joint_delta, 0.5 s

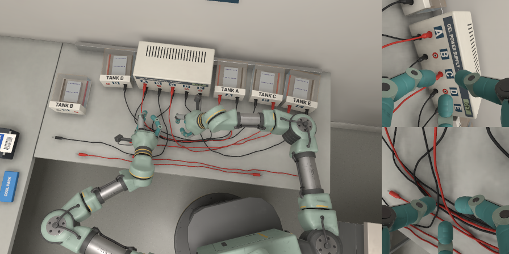R joints 81 16 -82 94 94 -77 -131, 555 85 104, 26 47 -84, -55 -64 -53, 26, tips 0 -21 147, 18 11 147, -18 11 147. L joints 94 57 -105 130 35 -69 -60, 588 213 189, 89 -19 -40, 43 14 89, 26, tips 0 21 146, 18 -11 146, -18 -10 147. Torso joints 306. Base. Camera 250 120 1242, 24 -5 -97, -22 -97 0

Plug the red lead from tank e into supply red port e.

R433452487534409545405499t500499501i500500500m500500500 L500502500501499501499501t500500500i500500500m500500500 B500500500
